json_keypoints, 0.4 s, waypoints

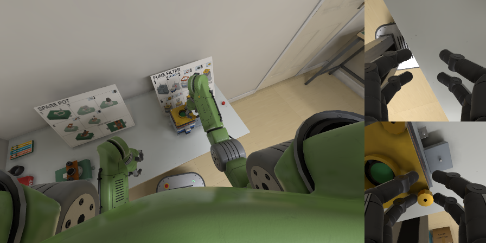R 477 -145 161, 0 0 -100, -3 -100 0, 17, tips 18 -16 146, 18 17 147, -18 19 147, -18 -20 147. L 236 189 180, 0 0 -100, 98 -18 0, 37, tips 19 26 146, 18 -26 147, -18 -26 147, -18 26 147. Base. Camera 93 -10 861, 44 -7 -89, -17 -99 0
{"right": {"points": [477.0, -144.4, 281.4, 477.4, -126.4, 161.3, 476.1, -163.3, 161.5], "thumb": [18.4, -15.9, 146.5], "index": [18.4, 17.1, 146.7], "middle": [-18.4, 18.5, 146.9], "ring": [-18.4, -19.7, 146.8]}, "left": {"points": [236.9, 188.4, 300.1, 264.3, 183.3, 180.0, 208.6, 193.7, 180.3], "thumb": [18.7, 26.3, 146.4], "index": [18.4, -26.4, 146.6], "middle": [-18.4, -26.4, 146.7], "ring": [-18.4, 26.4, 146.6]}, "base": [0.0, 0.0, 0.000]}

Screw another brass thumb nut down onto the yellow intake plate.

{"right": {"points": [475.0, -152.4, 280.6, 479.4, -144.0, 160.6, 470.3, -161.8, 160.7], "thumb": [18.4, -2.6, 141.2], "index": [18.4, -1.0, 138.3], "middle": [-18.4, -1.3, 138.7], "ring": [-18.4, 0.8, 138.5]}, "left": {"points": [237.0, 188.1, 300.2, 264.5, 183.1, 180.0, 208.4, 193.5, 180.3], "thumb": [18.7, 27.0, 146.3], "index": [18.4, -26.8, 146.8], "middle": [-18.4, -26.1, 146.3], "ring": [-18.4, 26.1, 146.1]}, "base": [0.2, 0.0, 0.000]}
